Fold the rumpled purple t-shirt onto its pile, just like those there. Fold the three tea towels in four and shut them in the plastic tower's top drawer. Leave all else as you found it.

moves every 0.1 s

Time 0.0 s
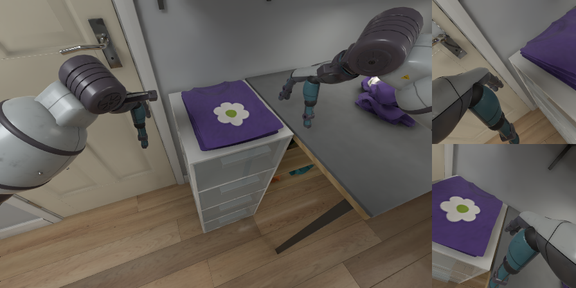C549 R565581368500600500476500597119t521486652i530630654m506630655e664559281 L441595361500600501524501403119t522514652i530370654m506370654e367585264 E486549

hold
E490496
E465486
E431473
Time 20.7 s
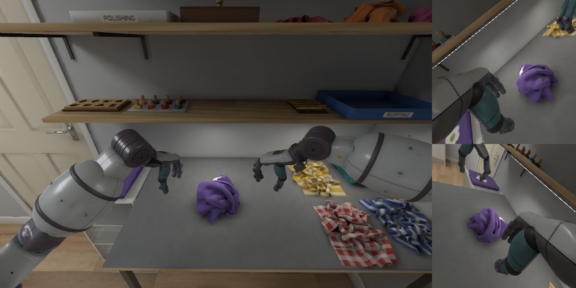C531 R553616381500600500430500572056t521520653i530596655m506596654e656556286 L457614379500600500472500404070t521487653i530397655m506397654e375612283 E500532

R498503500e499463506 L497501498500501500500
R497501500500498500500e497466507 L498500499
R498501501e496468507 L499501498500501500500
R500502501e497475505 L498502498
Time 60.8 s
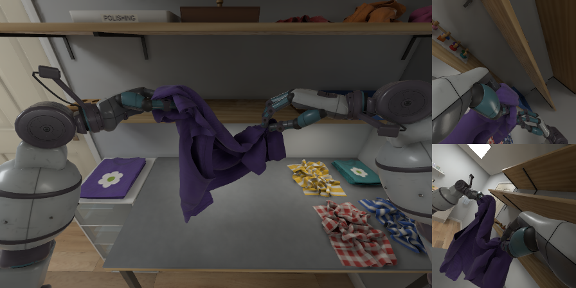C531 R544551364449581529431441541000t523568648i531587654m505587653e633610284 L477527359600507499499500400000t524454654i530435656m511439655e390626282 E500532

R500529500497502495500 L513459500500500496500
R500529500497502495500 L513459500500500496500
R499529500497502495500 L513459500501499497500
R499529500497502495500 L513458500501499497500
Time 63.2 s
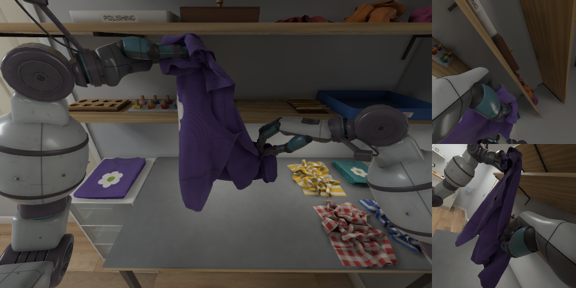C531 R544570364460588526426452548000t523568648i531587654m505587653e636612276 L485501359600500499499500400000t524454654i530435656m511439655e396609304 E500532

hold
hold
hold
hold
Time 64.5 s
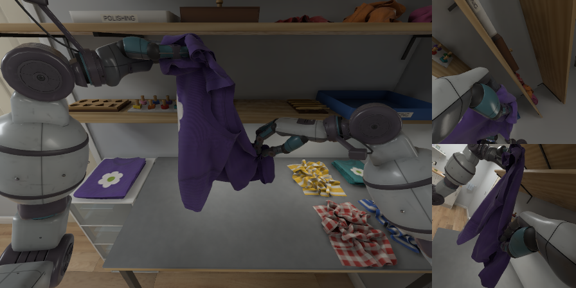C531 R542571364463590523425457549004t523563649i530585654m506590653e636611278 L485501359600500499499500400000t524454654i530435656m511439655e395609304 E500532

R490505501496500494500t498438505i499527500m500523501
R490505500497500494500t499448501i500526500m500520500
R491505500497500494500t500472498
R491505500496500494500i500503500
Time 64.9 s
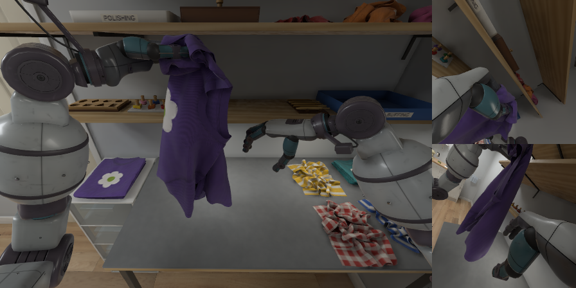C531 R538573364472594518421466551088t522504653i530613654m506613654e635608284 L485501359600500499499500400000t524454654i530435656m511439655e396609304 E500532

R491504501496500495500
R494503501
hold
hold
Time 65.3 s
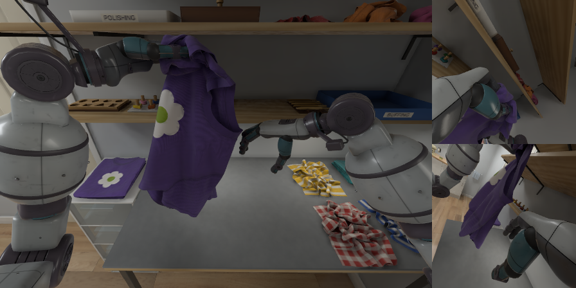C531 R536575364475596516420471552091t522502653i530613655m506614654e634606287 L485501359600500500500500400000t524454654i530435656m511439655e396609304 E500532

hold
hold
hold
hold
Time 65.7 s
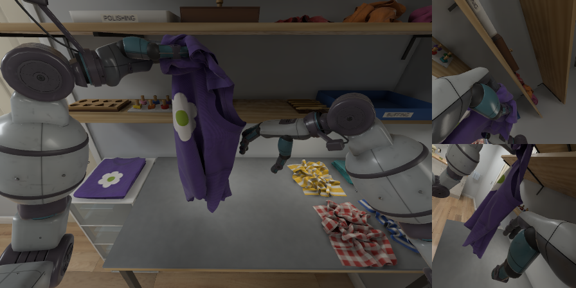C531 R536575364475595516420470552091t522502653i530613655m506614654e634606287 L485501359600500500500500400000t524454654i530435656m511439655e396609304 E500532

hold
hold
hold
R508502498496503502500e502503495 L502482500e504485514
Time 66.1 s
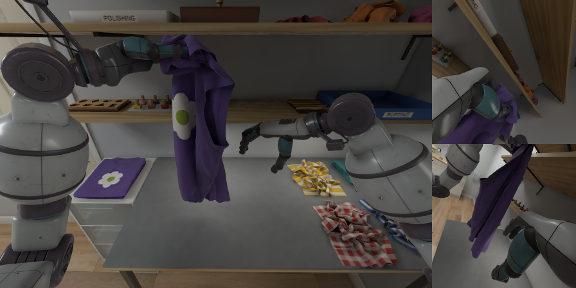C531 R536575364475596515420470552091t522502653i530613655m506614654e634606287 L485500359600500499499500400000t524454654i530435656m511439655e396609304 E500532

R515503496492506503500e506503489 L504464500e506469526
R520503494491508504500 L507455500e505460529
R521503494491508504500 L507456500e505460526
R519504494491507505500 L505457500e506460525
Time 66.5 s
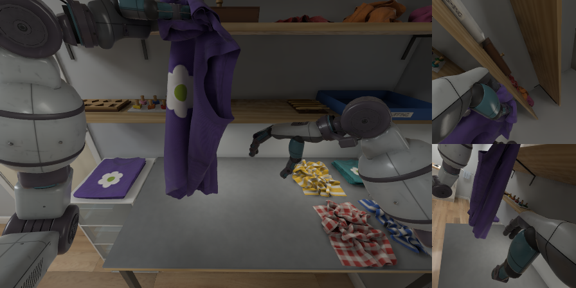C531 R544576361470595506428474565091t522502653i530613655m506614654e637607282 L487482359600500499499500400000t524454654i530435656m511439655e398595315 E500532

R518503494491507505500 L504455499
R518504494491508504500 L504457500
R519503495491508504500 L505456500
R520504494491507504500 L505456500
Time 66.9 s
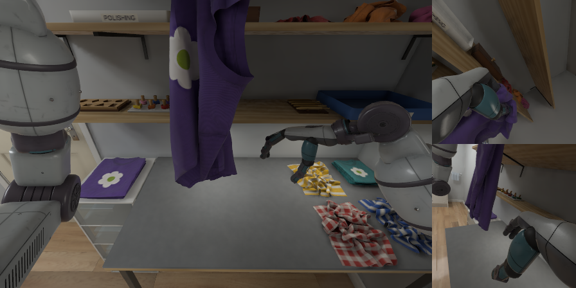C531 R552577358464593497438478576091t522502653i530613655m506614654e642607275 L489463359600500499499500400000t524454654i530435656m511439655e400577324 E500532

R519504494490507504500 L506456500
R519504494490507504500 L505457500
R519504494491507504500 L504457500
R517505495491508504500 L504461500
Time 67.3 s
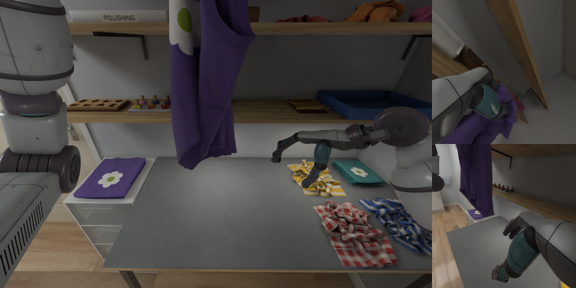C531 R560579355457589488448486584091t522502653i530613655m506614654e646606268 L491444359600500499499500400000t524454654i530435656m511439655e404559330 E500532

R515506495491508505500 L504466499
R511510496492508508500 L503476500500499500500
R508513497494509511500e496519476 L502485500
R505515497495510512500e492524473
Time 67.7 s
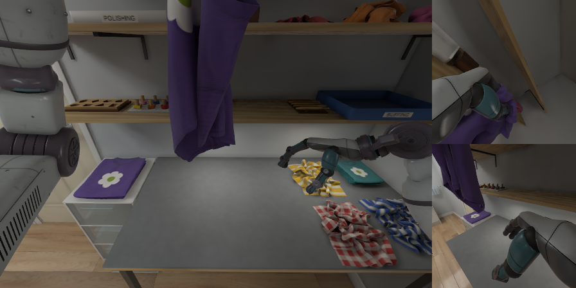C531 R564583354444581485461489591091t522502653i530613655m506614654e647610259 L492436359600500499499500400000t524454654i530435656m511439655e406548332 E500532

R502516497495510512500
R501517497494510512500 L499499500
R501518497494510512500
R502517498495510512500
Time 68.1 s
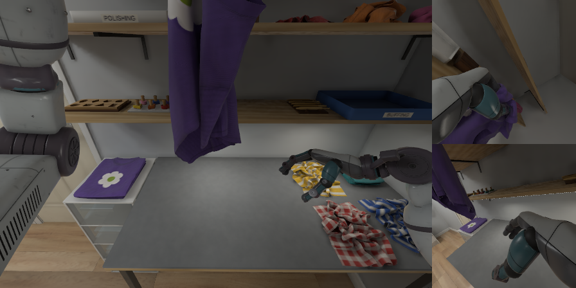C531 R564590353428569489477492597091t522502653i530613655m506614654e643620247 L492436359600500500500500400000t524454654i530435656m511439655e406548332 E500532

R501517498495510513500
R501518497495510513500
R501518496495510513500
R501518497495511512500
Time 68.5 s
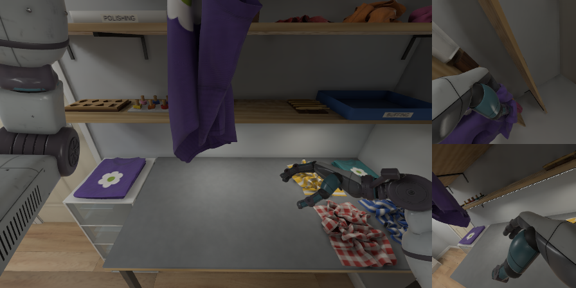C531 R564597352415553496493496600091t522502653i530613655m506614654e636631235 L492436359600500500500500400000t524454654i530435656m511439655e406548332 E500532

R501516497495510511500
R500510498496506507500
R500504499
R500501500500500500500 L500500500
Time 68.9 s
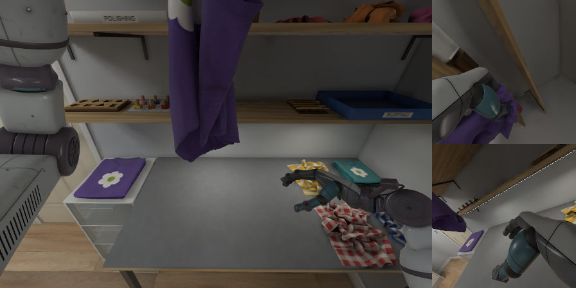C531 R564600352411545500501501600091t522502653i530613655m506614654e630636228 L492435359600500500500500400000t524454654i530435656m511439655e406548332 E500532

hold
R500500500
hold
R500499500
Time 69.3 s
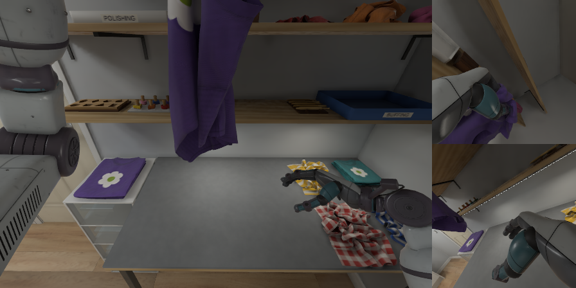C531 R564600351411545500501500600091t522502653i530613655m506614654e630636228 L492436359600500500500500400000t524454654i530435656m511439655e406548332 E500532

R500498500
hold
hold
hold
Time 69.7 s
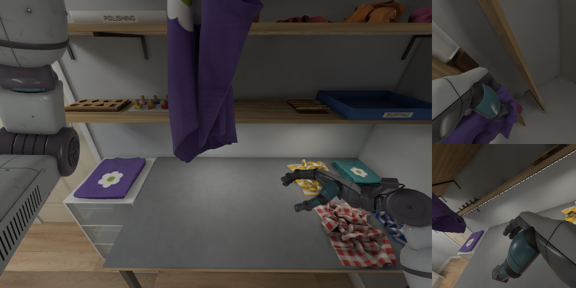C531 R564600351411546500501500600091t522502653i530613655m506614654e631635228 L492436359600500500500500400000t524454654i530435656m511439655e406548332 E500532

hold
hold
hold
hold
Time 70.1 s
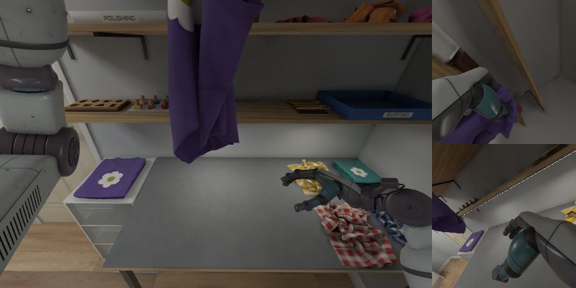C531 R564600351411545500500500600091t522502653i530613655m506614654e631636228 L492436359600500500500500400000t524454654i530435656m511439655e406548332 E500532

hold
hold
hold
hold
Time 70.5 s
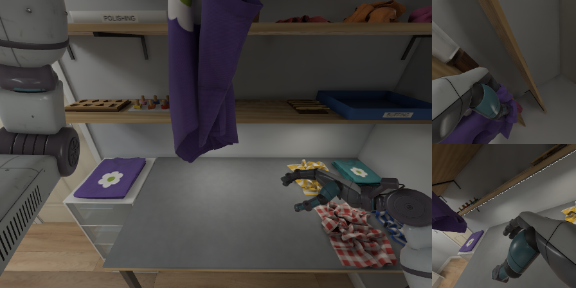C531 R564600351411545500500500600091t522502653i530613655m506614654e631636228 L492436359600500500500500400000t524454654i530435656m511439655e406548332 E500532

hold
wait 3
E500497
E500479
E500451
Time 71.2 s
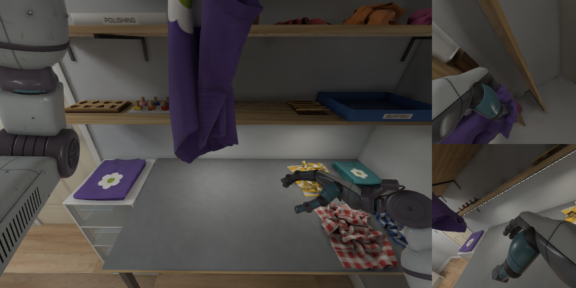C530 R564600351411545500500500600091t522502653i530613655m506614654e631636228 L492436359600500500500500400000t524454654i530435656m511439655e406548332 E500530

E500425
E500416
E500431
hold
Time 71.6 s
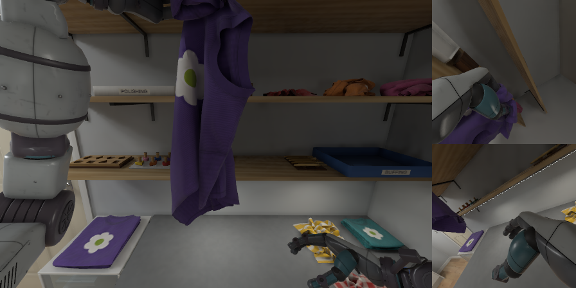C512 R564606349411545500500500600091t522502653i530613655m506614654e631642226 L492442357600500500500500400000t524454654i530435656m511439655e406555329 E500512

hold
hold
hold
hold
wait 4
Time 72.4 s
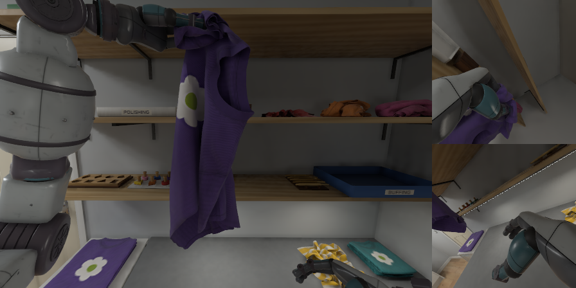C509 R564608349411545500500500600091t522502653i530613655m506614654e631643225 L492443356600500500500500400000t524454654i530435656m511439655e406556329 E500509

R486502510500500506500t500502500i500499500m500498500e484512509
R472504520500500512500t500506500i500495500m500495500e470521517
R465505525500500514500m500495500e465523520
R465504525500500513500t500505500i500495500m500495500e465520518
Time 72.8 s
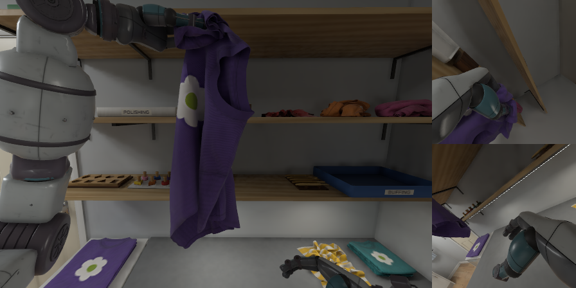C509 R555608355406533500500501600082t522507653i530609655m506609654e621650231 L492443356600500500500500400000t524454654i530435656m511439655e406556329 E500509

R466505524500501513500t500504500m500499500e462520517
R466504523501501514500t500512500i500493500m500496500
R466506523500501514500t500501500i500499500m500499500
R465504523500501513500
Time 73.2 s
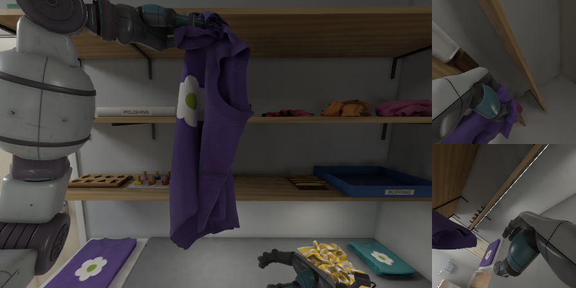C508 R540609365401514500500500600069t522515653i530603655m506606654e604658238 L492443356600500500500500400000t524454654i530435656m511439655e406556329 E500509

R465504522500501513500
R463502521500501513500
R461499518500500512500
R459496514500500510500t500499500
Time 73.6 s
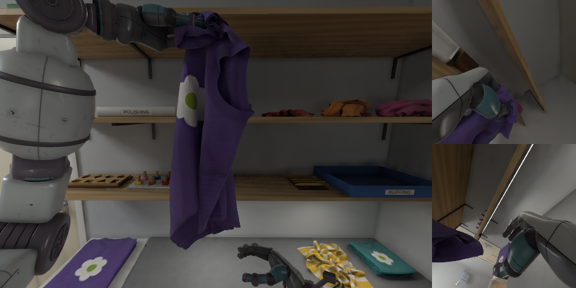C509 R523609374400495499499501600075t522511653i530606655m506606654e587663244 L492443356600500500500500400000t524454654i530435656m511439655e406556329 E500509

R457494511500501509500e478503510
R455493510500501509500e493499510
R456492510500501509500e496498512
R459493509500501509500e499496514
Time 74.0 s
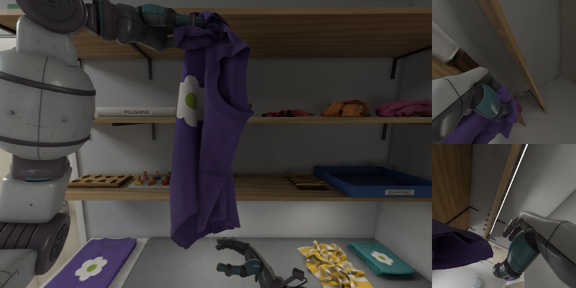C509 R505606379402482500500500600076t521510653i530606655m506606654e581663250 L492443356600500500500500400000t524454654i530435656m511439655e406556329 E500509

R474496505e502497509
Re503498503
hold
hold
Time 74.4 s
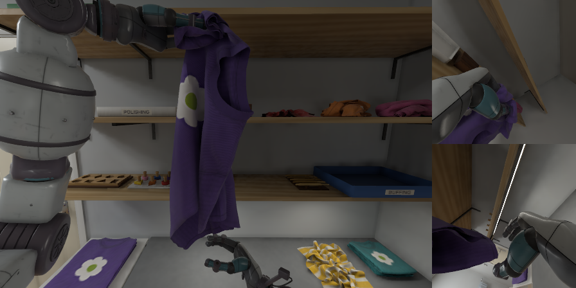C509 R498604380403477500500500600076t521510653i530606655m506606654e582662252 L492443356600500500500500400000t524454654i530435656m511439655e406556329 E500509

hold
hold
R500501501
hold
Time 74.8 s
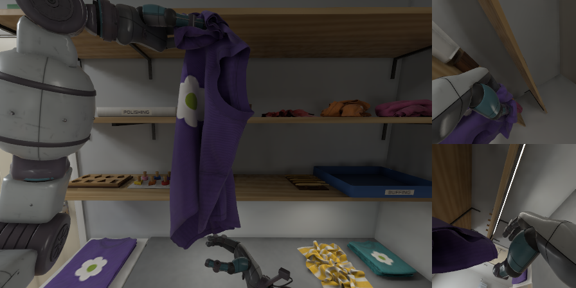C509 R498605380403477500500500600076t521510653i530606655m506606654e582662252 L492444356600500500500500400000t524454654i530435656m511439655e406556329 E500509

hold
hold
R500501500
R500501500
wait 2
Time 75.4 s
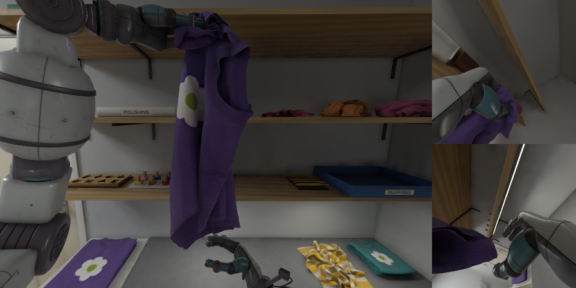C509 R498605380403477500500500600076t521510653i530606655m506606654e581662252 L492443356600500500500500400000t524454654i530435656m511439655e406556329 E500509

hold
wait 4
R489497504
R478493507
R473491509e496495518
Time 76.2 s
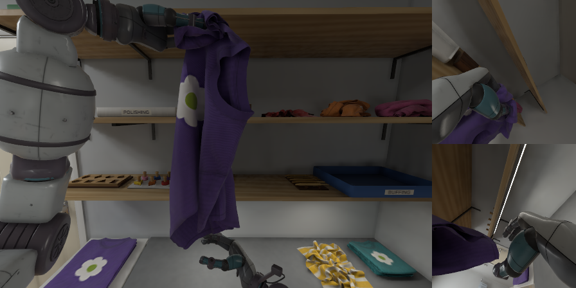C509 R492603382403477500500500600076t521510653i530606655m506606654e579662255 L492443356600500500500500400000t524454654i530435656m511439655e406556329 E500509

R474492509e506492520
R479493505e504494515
R483493500e496498508
R485494498e492500504
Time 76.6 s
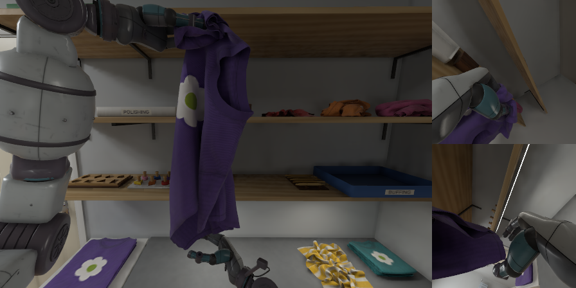C509 R483600384403477500500500600076t521510653i530606655m506606654e579659261 L492443356600500500500500400000t524454654i530435656m511439655e406556329 E500509

R484492498e493500505
R484492498e501497508
R486494499e508494510
R492496499e508495507
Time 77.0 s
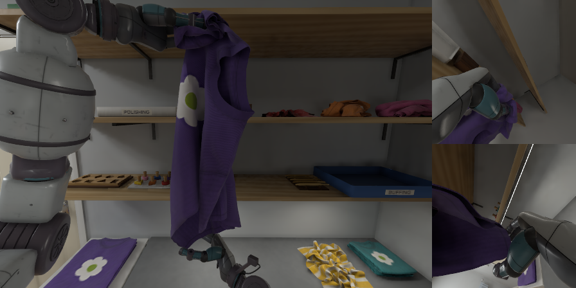C509 R477597383403477500500500600076t521510653i530606655m506606654e579658264 L492443356600500500500500400000t524454654i530435656m511439655e406556329 E500509

hold
R500500500
hold
hold
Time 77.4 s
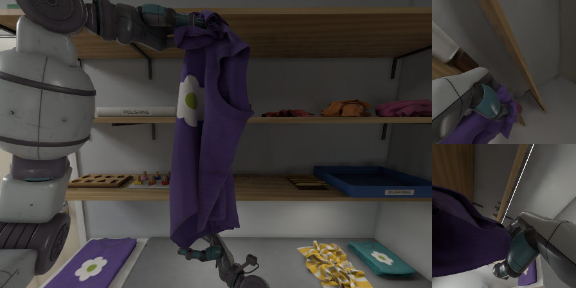C509 R477597383403477500500500600076t521510653i530606655m506606654e580658265 L492443356600500500500500400000t524454654i530435656m511439655e406556329 E500509

hold
Rt500501500i500499500m500499500
Rt500504500i500496500m500496500
Rt500505500i500495500m500495500
Rt500505500i500495500m500495500
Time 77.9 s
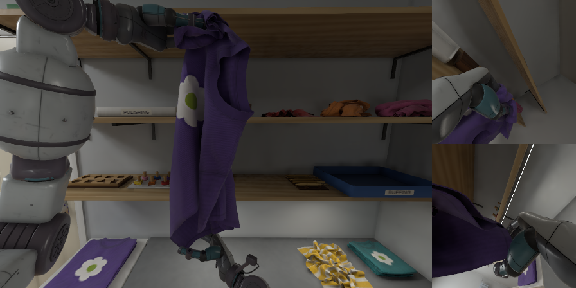C509 R477597383403477500500500600068t522514653i530602655m506602654e580658265 L492443356600500500500500400000t524454654i530435656m511439655e406556329 E500509

Rt500504500i500495500m500495500
Rt500504500i500495500m500495500
Rt500504500i500495500m500495500
Rt500504500i500495500m500496500
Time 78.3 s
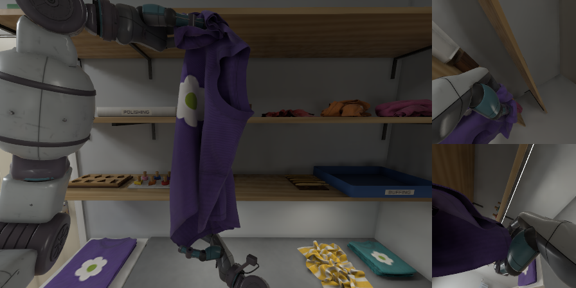C509 R477597383403477500500500600057t522518653i530595655m506596654e580658265 L492443356600500500500500400000t524454654i530435656m511439655e406556329 E500509

Rt500504500i500495500m500496500
Rt500504500i500495500m500496500
Rt500504500i500495500m500496500
Rt500504500i500495500m500496500
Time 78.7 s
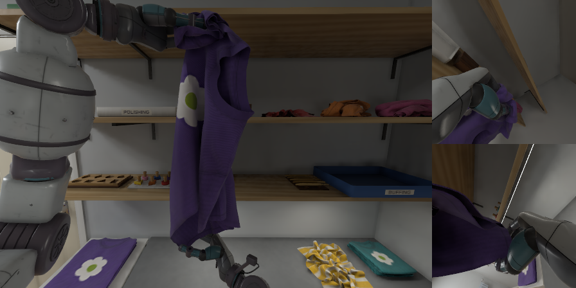C509 R477597383403477500500500600047t522523653i530589655m506591654e580658265 L492443356600500500500500400000t524454654i530435656m511439655e406556329 E500509

Rt500504500i500495500m500496500
Rt499504500i500495500m500496500
Rt499504500i500495500m500496500
Rt500504500i500495500m500496500
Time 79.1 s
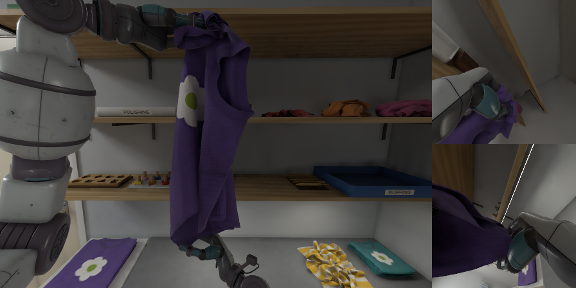C509 R477597383403477500500500600036t521528653i529583655m506586654e580658265 L492443356600500500500500400000t524454654i530435656m511439655e406556329 E500509

Rt500504500i500495500m500496500
Rt500505500i500495500m500496500
Rt500505500i500495500m500496500
Rt500505500i500495500m500496500
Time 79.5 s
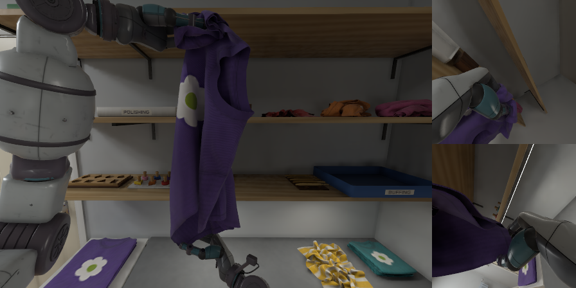C509 R477597383403477500500500600025t521533653i529576655m506581654e580658265 L492443356600500500500500400000t524454654i530435656m511439655e406556329 E500509

Rt500505500i500494500m500496500
Rt500505500i500494500m500496500
Rt500505500i500494500m500496501
Rt500505500i500494500m500496501
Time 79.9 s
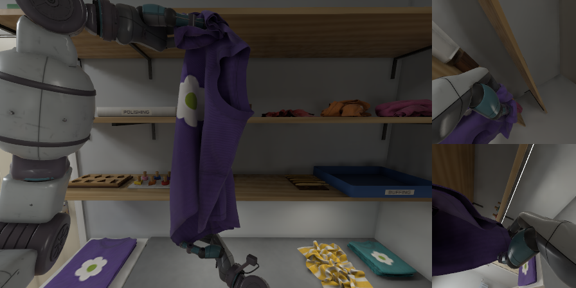C509 R477597383403477500500500600013t522539653i529569655m506576655e580658265 L492443356600500500500500400000t524454654i530435656m511439655e406556329 E500509

Rt500505500i500494500m500495500
Rt500505500i500494500m499494500
Rt500505500i500494499m499494500
Rt500505500m500494500
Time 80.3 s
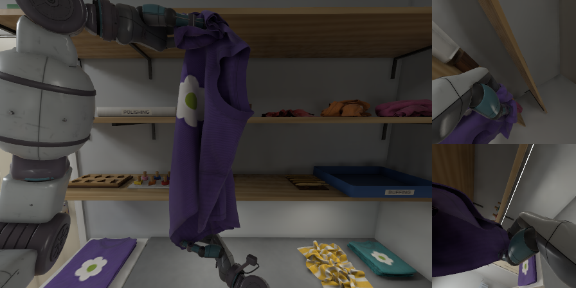C509 R477597383403477500500500600002t522544654i530564655m505569655e580658265 L492443356600500500500500400000t524454654i530435656m511439655e406556329 E500509

Rt500506500m500494500
Rt500507499m500494499
Rt500503499m500494499
Rt501514496i500489496m501496498
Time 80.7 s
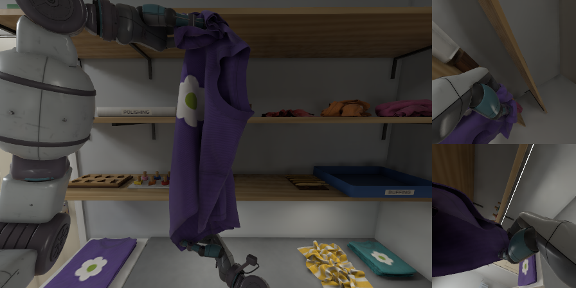C509 R477597383403477500500500600000t522545654i530565655m506562654e580658265 L492443356600500500500500400000t524454654i530435656m511439655e406556329 E500509

Rt503528489i499480491m501494496
Rt505540482i498472487m501490494
Rt505540481i497471486
Rm501490494
Rt505540481
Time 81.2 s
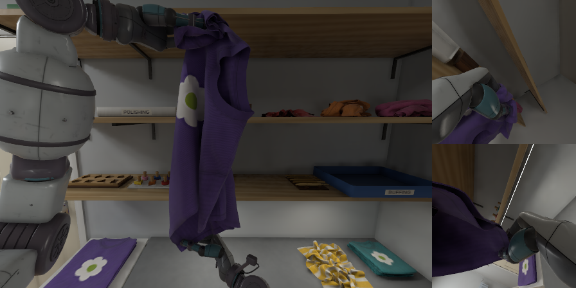C509 R477597383403477500500500600000t521547654i531564655m506561654e580658265 L492443356600500500500500400000t524454654i530435656m511439655e406556329 E500509

hold
hold
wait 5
R516489494500500496500 L491509500500500501500
R532477488500500491500 L482519500
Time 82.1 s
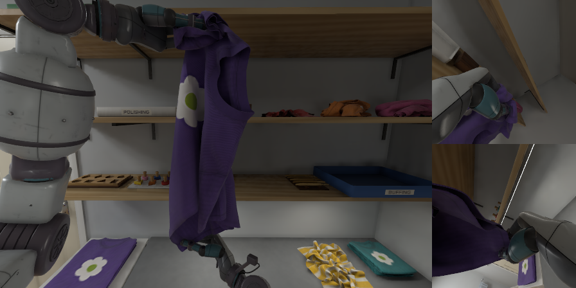C509 R479596382402479500500500600000t522547654i531564655m507561654e582657265 L491445356600500500500500400000t524454654i530435656m511439655e405557329 E500509

R540471486500500489500 L478523500500500501500
R539471486500500488500 L479523500500501502500
R539471487500499488500 L479523500
R539472487500499489500 L478523500500500502500
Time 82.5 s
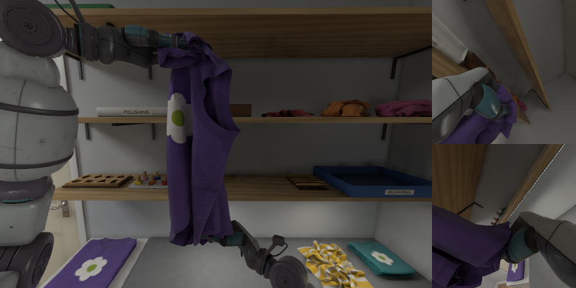C509 R496584377400496501501500600000t522547654i531564655m507562654e599651267 L482455356600502500500500400000t524454654i530435656m511439655e398567325 E500509

R539472487500499489500 L478523501500500502500
R538472486500499488500 L479522500e488521490
R538470486500500488500 L479523500500501502500e489522489
R537471487500500489500 L479524500e488521487
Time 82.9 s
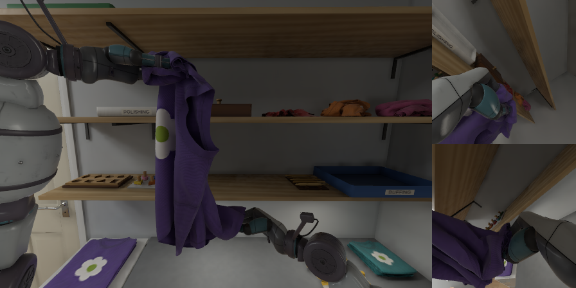C509 R513573371401513501501501600000t522548654i531564655m507562654e617639270 L473465356600504500500500400000t524454654i530435656m511439655e392576320 E500509

R534470488500499489500 L479525499501500502500e487522485
R530471489500499489500 L479530500500500503500e487525484
R526469491501499489500 L479532501500500504500
R522467492502500490500 L480534501500501504500
